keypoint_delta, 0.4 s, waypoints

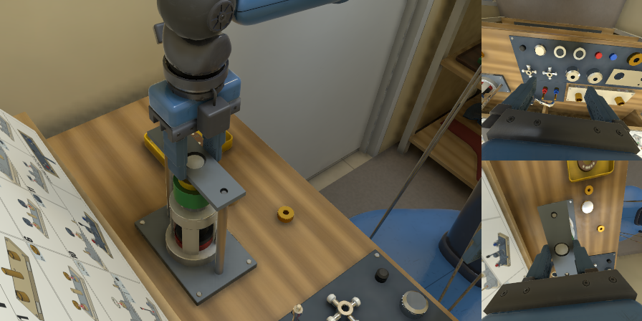R -25 503 465, 0 100 0, 79 0 62, 43. L 337 519 306, -23 96 -15, 54 0 -84, 94. Base. Camera 703, 5 73 68, 100 -6 0

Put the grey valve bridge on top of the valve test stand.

R500511500510499507491499492 L500500500 B500500500
